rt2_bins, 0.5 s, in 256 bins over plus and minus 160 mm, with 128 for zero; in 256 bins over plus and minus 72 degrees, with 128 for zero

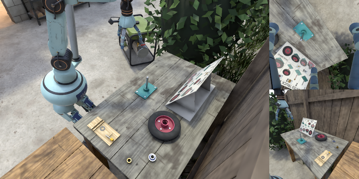R 371 145 1240, 0 0 -100, 0 100 0, 142, tips 0 -82 147, 71 41 147, -71 41 147. Base. Camera 688 -686 1769, -20 64 -74, 95 32 2

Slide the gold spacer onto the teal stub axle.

0 128 128 128 128 128 128 0 128 128 128 128 128 128 128 128 128 146 124 128
